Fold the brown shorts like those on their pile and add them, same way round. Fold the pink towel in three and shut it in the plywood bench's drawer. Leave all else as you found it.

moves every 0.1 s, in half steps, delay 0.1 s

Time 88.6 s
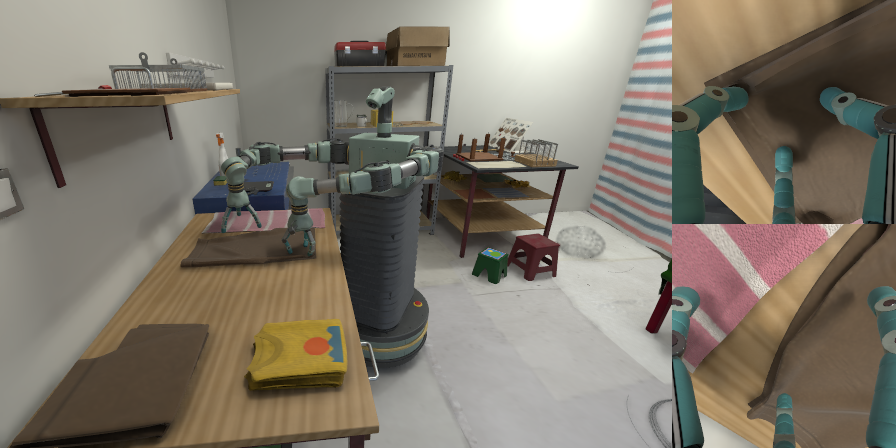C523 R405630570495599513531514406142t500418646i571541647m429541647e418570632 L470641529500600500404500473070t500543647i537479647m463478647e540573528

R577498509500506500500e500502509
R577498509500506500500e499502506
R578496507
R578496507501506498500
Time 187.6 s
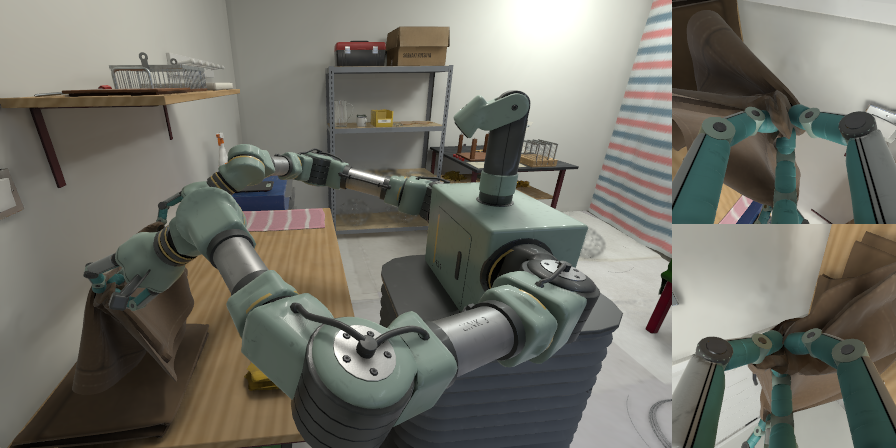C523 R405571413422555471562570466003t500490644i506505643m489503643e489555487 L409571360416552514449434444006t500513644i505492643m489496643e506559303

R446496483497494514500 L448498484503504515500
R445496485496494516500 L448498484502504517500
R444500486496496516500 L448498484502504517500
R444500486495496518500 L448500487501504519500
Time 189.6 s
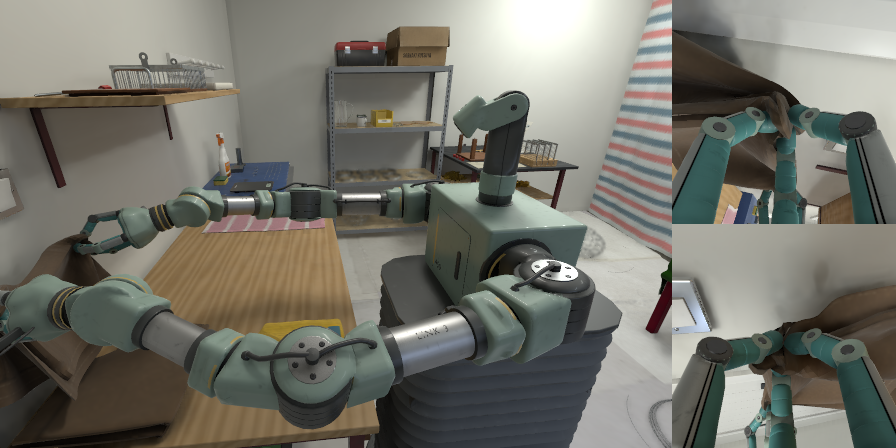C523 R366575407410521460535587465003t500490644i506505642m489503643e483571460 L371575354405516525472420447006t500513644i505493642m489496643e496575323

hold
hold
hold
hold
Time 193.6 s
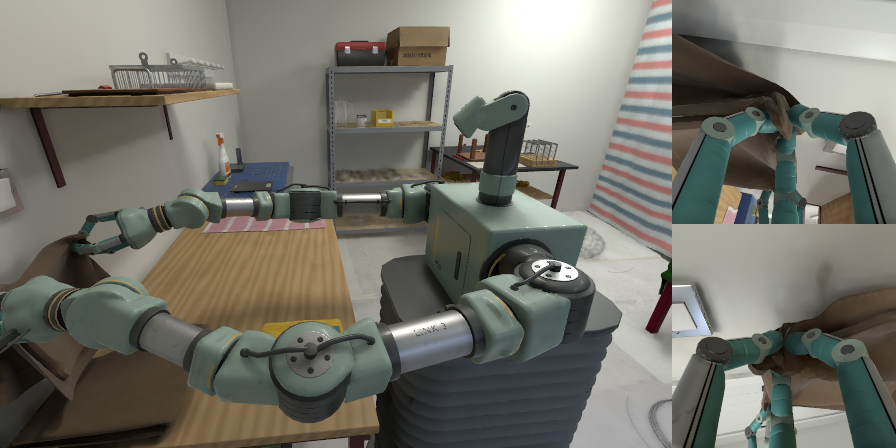C523 R365575407410520461535587465003t500490644i506505642m489503643e483571460 L370575354405516525473419447006t500513644i505493642m489496643e495575323

hold
hold
hold
hold
hold
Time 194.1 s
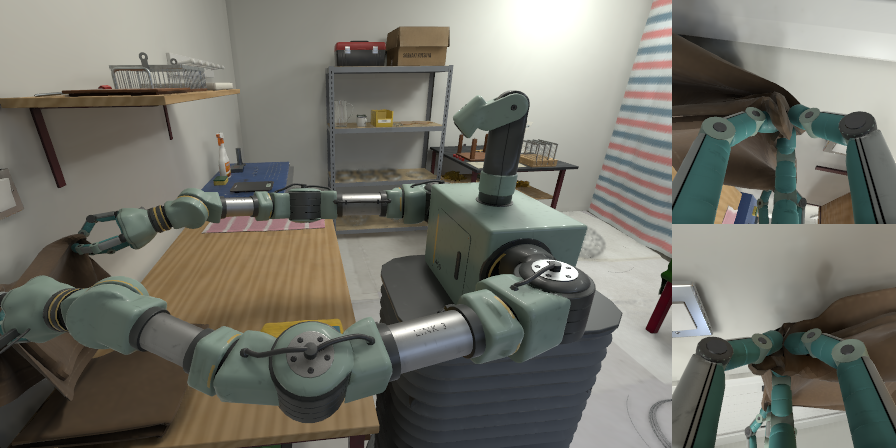C523 R365575407410520461535587465003t500490644i506505642m489503643e483571460 L370575354405516525473419447006t500513644i505493642m489496643e495575323

hold
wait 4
R507504499 L506504501
R504514500 L504512502
R503522499 L502520501
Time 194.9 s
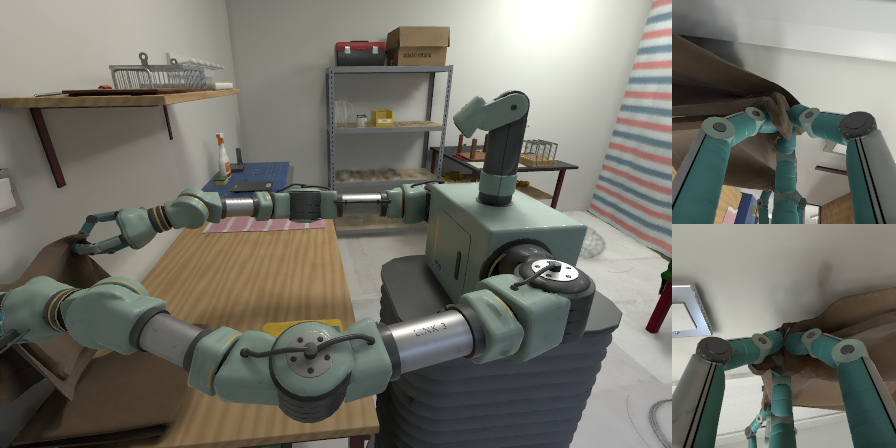C523 R365575407410520461535587465003t500490644i506505642m489503643e483572459 L370575354405516525473419447006t500513644i505493642m489496643e495575323

R504524502 L504524502
R504524500 L504526502
R506524501 L505526503
R509524500 L507524504
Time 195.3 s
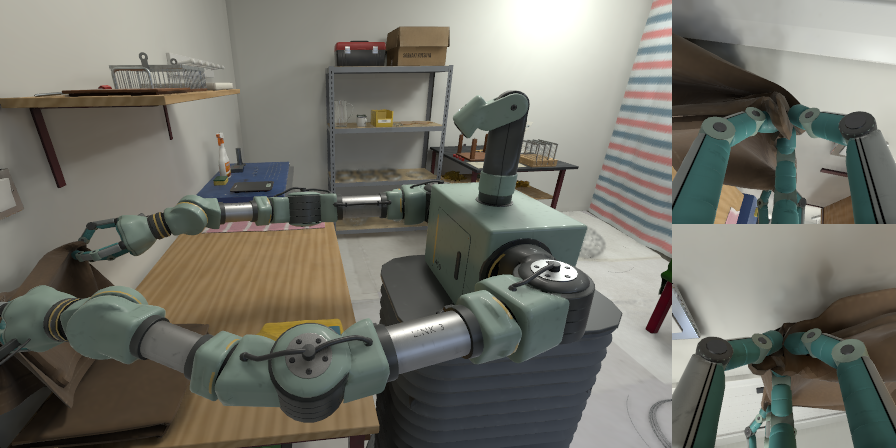C523 R364580407410520461535587465003t500490644i506505642m489503643e483574458 L369580354405516526473419447006t500513644i505493642m489496643e495577325

R511524501 L510524503
R514524503 L514524503e498512499
R519524503501500498500 L519522503501500498500e504516493
R528522503502500496500 L528522503e508522480
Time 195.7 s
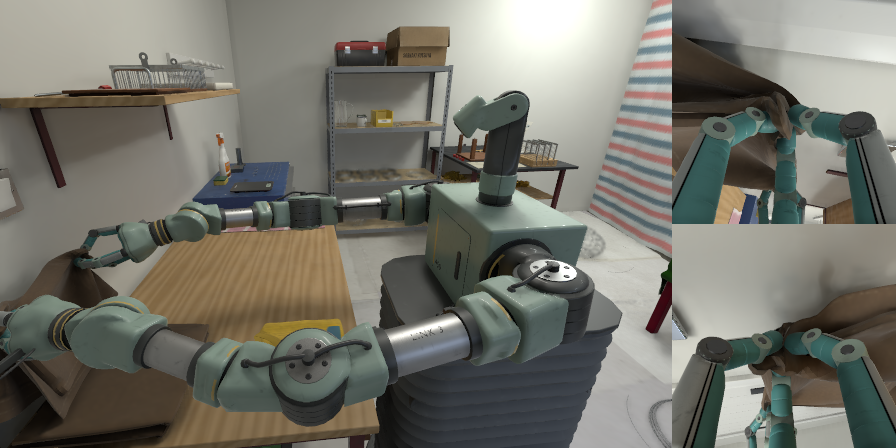C523 R364584407410520461535587465003t500490644i506505642m489503643e483577459 L369584354405516525473419447006t500513644i505493642m489496643e495579324

R538520504500500496500 L537520506500500496500
R546520504500500496500 L546520506500500496500
R549518505500500496500e506522553 L550518508501500494500
R549518505501500494500e505518546 L549518505501500494500
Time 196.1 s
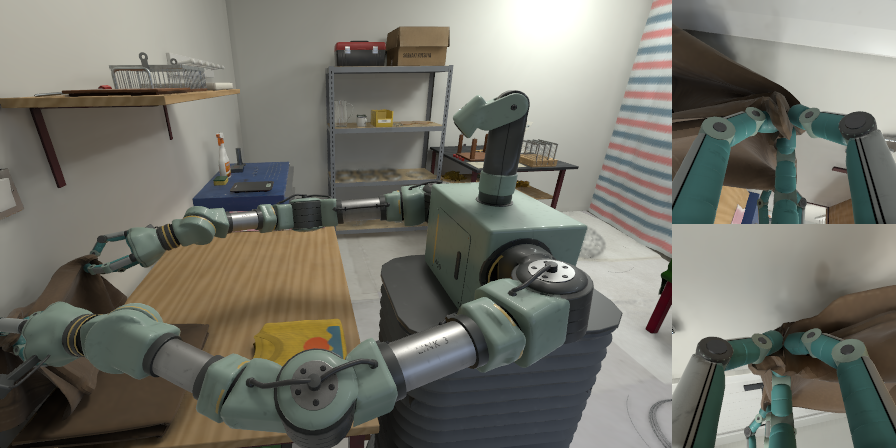C523 R369588408411523461537586465003t500490644i506505642m489503643e483581466 L375588355405518525470420447006t500513644i505493642m489496643e498584318

R547518504499500493500 L545518505501500494500
R543520504500500491500 L541518503501500494500
R538518504500500491500 L538518504501500494500
R536518505 L537516503499500493500
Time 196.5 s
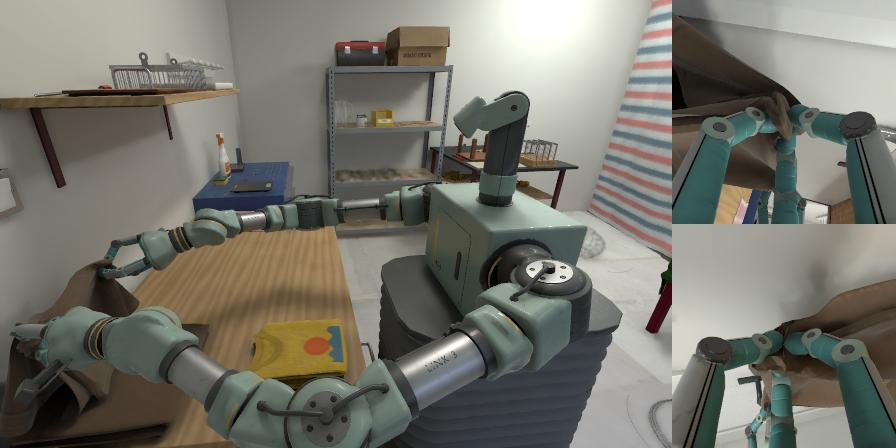C523 R376591408412527461541584465003t500490644i506505642m489503643e485583473 L381591355406522525468422447006t500513644i505493642m489496643e501589313

R535516502499500493500 L534514504499500493500
R532514503501500494500 L532514503502500492500
R530512502501500494500 L529514504501500494500
R528512503501500494500 L528512503501500494500
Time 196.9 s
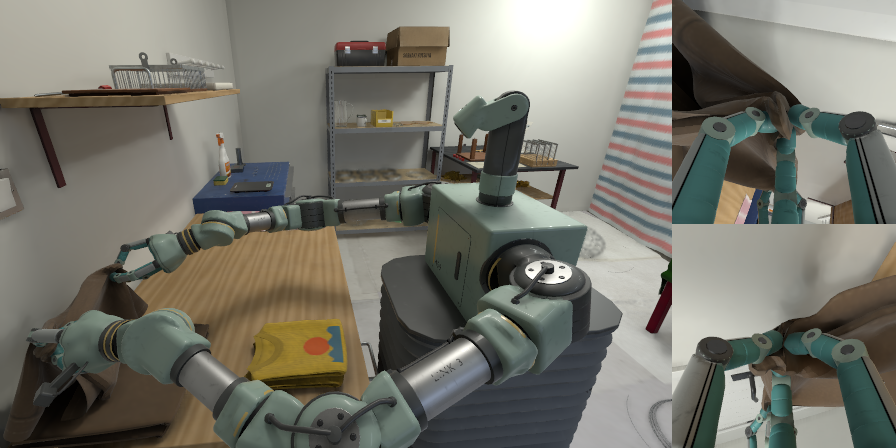C523 R380594409413530461544583466003t500490644i506505643m489503643e485585477 L385594356407526525464424446006t500513644i505493642m489496643e503590310

R526512502501500494500 L526510502501500494500
R523510503501500494500 L525510504
R523510503501500494500 L523508503500500496500
L517506502
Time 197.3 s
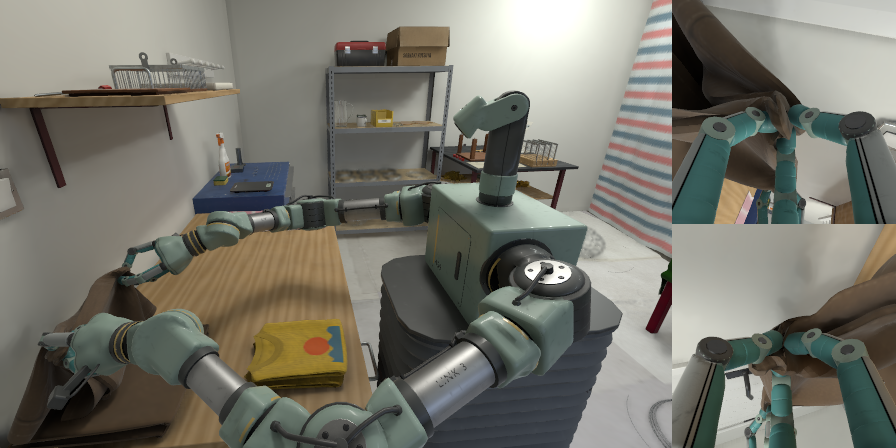C523 R384596409414533461547582466003t500490644i506505643m489503643e486586480 L389597356408528525462425446006t500513644i505493642m489496643e504592308

hold
hold
R504498500
hold
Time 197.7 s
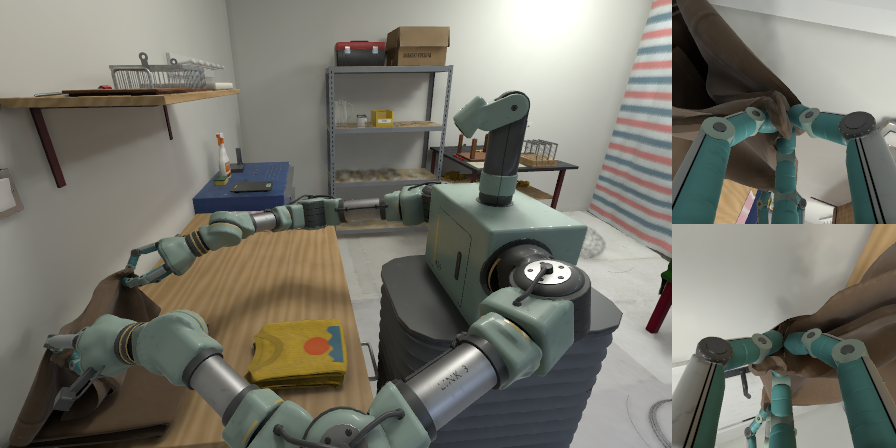C523 R384597409414534461548581466003t500490644i506505643m489503643e486586480 L389597356408529525462425446006t500513644i505493642m489496643e505592307

hold
hold
hold
L505494503
hold
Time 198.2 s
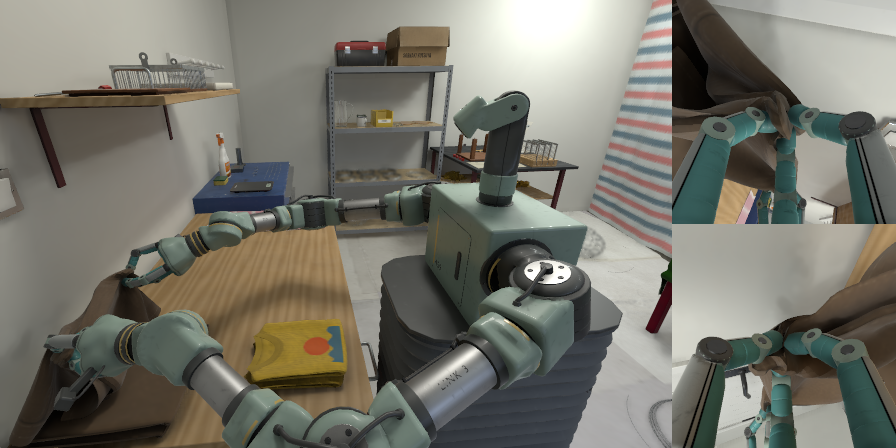C523 R385597409414534461548581466003t500490644i506505643m489503643e486586480 L390597356408529525462425446006t500513644i505493642m489496643e505592307

hold
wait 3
R500488500499500502500 L498488499
R496482500 L494482499
R491474500498500504500 L491474500500500504500e490480511
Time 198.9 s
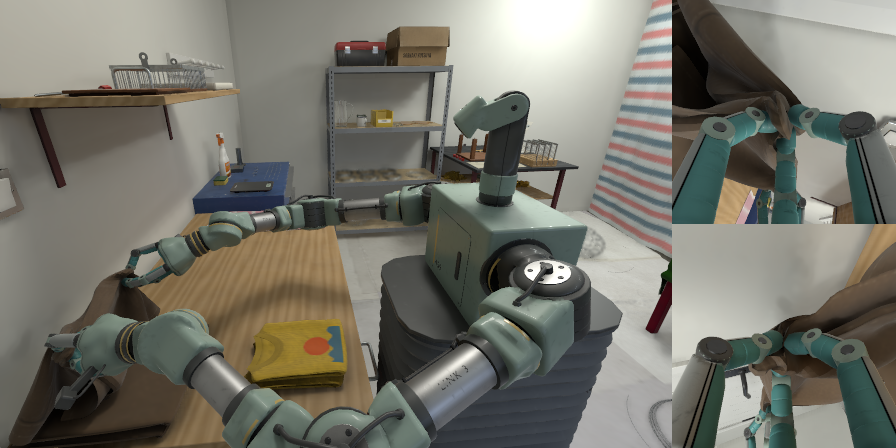C523 R384597409414534461547581466003t500490644i506505643m489503643e486585480 L389597356408529525462425446006t500513644i505493642m489496643e504591307

R489472499500500504500 L489474499e489480512
R487472500500500504500 L488472498500500504500
R485472499499500506500 L485472499500500504500
R483472498 L485472499499500506500
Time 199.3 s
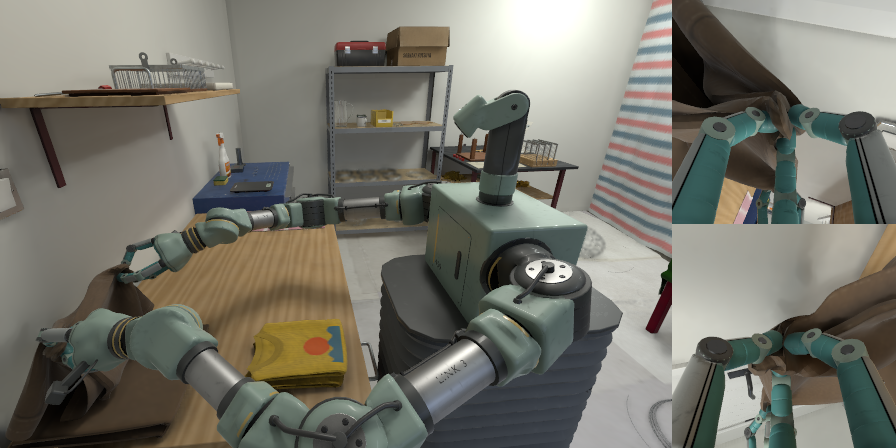C523 R382593409414532461546582466003t500490644i506505643m489503643e486583478 L387593356407527525463424446006t500513644i505493642m489496643e503588308

R482472500499500506500 L482472500
R480472499499500506500 L480472499499500506500
R480476499499500506500 L479474498499500506500
R477480497499500506500 L477480497499500506500
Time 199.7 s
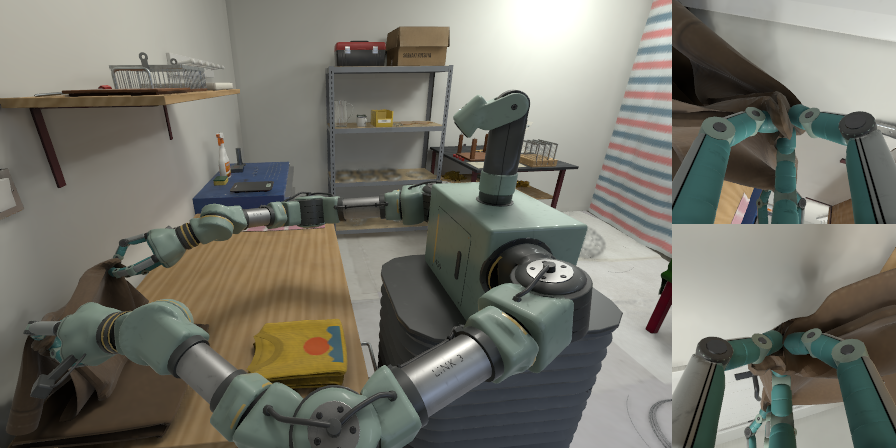C523 R378589409413529461543583466003t500490644i506505643m489503643e485582475 L384589356407525525465423446006t500513644i505493642m489496643e502586311

R474482498499500506500 L474482498499500506500
R470486498499500506500 L471486499501500507500
R468490497499500506500 L467490498499500506500
R462496496 L462494498499500506500
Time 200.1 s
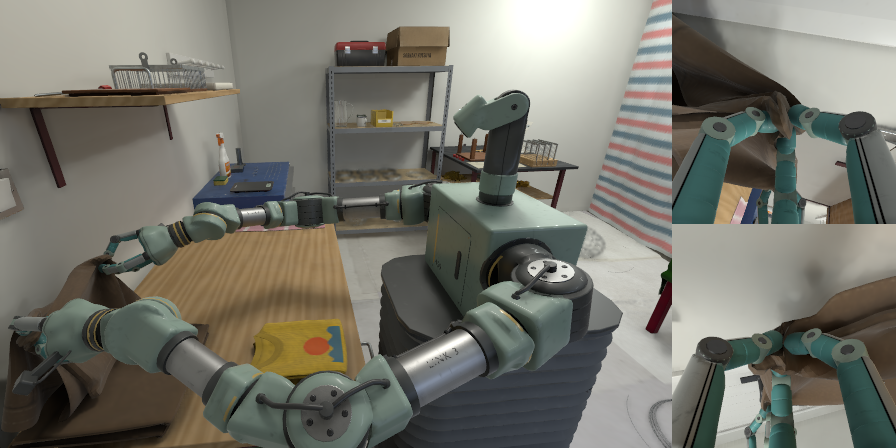C523 R374587408412527461541584465003t500490644i506505642m489503643e484580470 L379587355406522525467422447006t500513644i505493642m489496643e499584315

R457498496500500504500 L456498497499500506500
R457498496500500504500 L458498498
R463496497499500506500 L463496497499500506500
R478496500499502506500 L475496496
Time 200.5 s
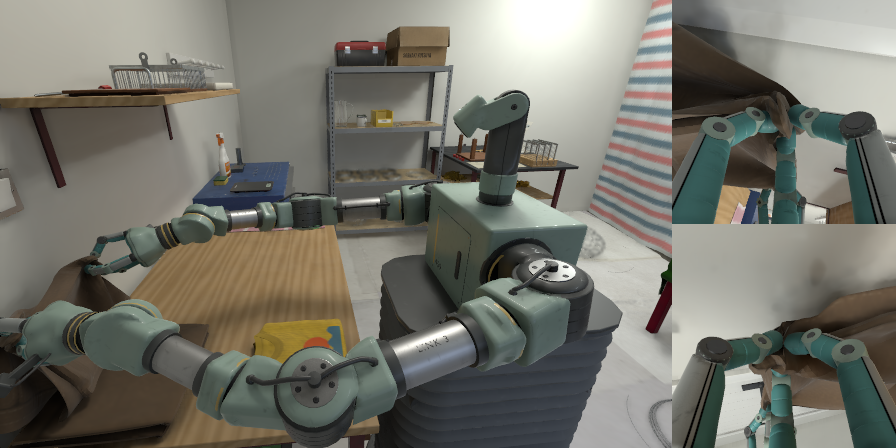C523 R366588407412525460540585466003t500490644i506505642m489503643e483577458 L371587355406520526469421447006t500513644i505493642m489496643e496580324

R490504502 L488502496500498504500
R501516503 L498516499
R505530503 L506530501
R508540502 L508540502
